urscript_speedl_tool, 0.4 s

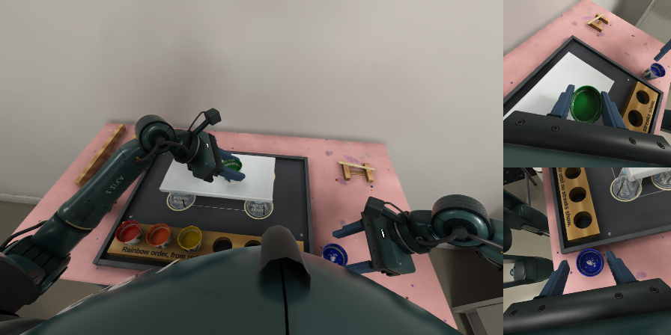R 193 471 163, -55 83 7, 12 0 99, 65. L -38 418 349, 68 71 20, 28 -1 -96, 44. Base. Head 6 50. Camera 554, 0 77 64, 100 0 0

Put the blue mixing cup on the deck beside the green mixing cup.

speedl(in_tool([0.001, -0.002, 0.001, 0.01, 0.00, -0.01]), a=5) # right
rq_move(104) # right
speedl(in_tool([-0.091, 0.228, -0.054, -0.27, 0.00, 0.28]), a=5) # left
rq_move(154) # left
set_base([0.000, 0.000, 0.000])
set_head([0.00, 0.00])
